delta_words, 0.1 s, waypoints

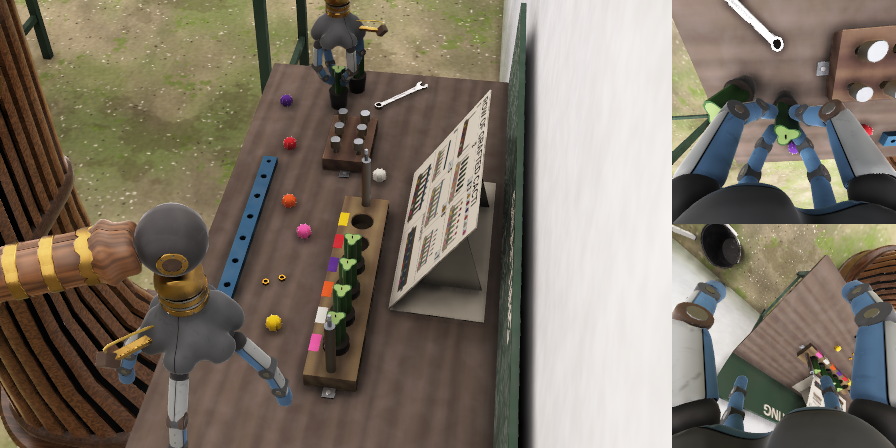R -195 948 645, 0 100 0, 17 0 99, 195, tips 0 -110 179, 109 0 179, 0 109 179, -109 0 179. L -15 1234 1770, 0 100 0, 52 0 -86, 27, tips 0 24 179, 25 0 179, 0 -23 179, -23 0 179. Base. Camera 1328, -1 71 71, 100 2 0

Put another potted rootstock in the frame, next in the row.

R right 0 tipaway 0 L left 2 up 12 near 4 ccw 1 close 14t500495498i495500498m499506498r506500497 B500500500
